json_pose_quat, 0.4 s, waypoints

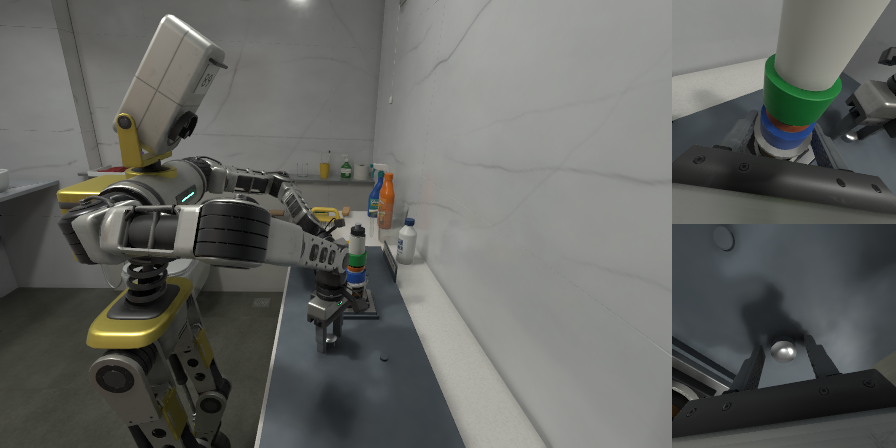R 449 -145 28, 1 0 -100, -58 -82 -1, 56. L 519 5 98, 62 -62 -48, -71 -70 -1, 71. Base. Camera 414 -752 539, 6 93 -35, 100 -5 4
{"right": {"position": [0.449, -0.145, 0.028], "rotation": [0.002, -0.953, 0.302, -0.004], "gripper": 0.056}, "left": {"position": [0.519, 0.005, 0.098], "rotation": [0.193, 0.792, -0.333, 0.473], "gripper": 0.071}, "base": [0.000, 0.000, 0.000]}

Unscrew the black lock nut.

{"right": {"position": [0.452, -0.142, 0.071], "rotation": [-0.001, -0.946, 0.325, 0.000]}, "left": {"position": [0.519, 0.006, 0.084], "rotation": [0.188, 0.800, -0.334, 0.462], "gripper": 0.060}}
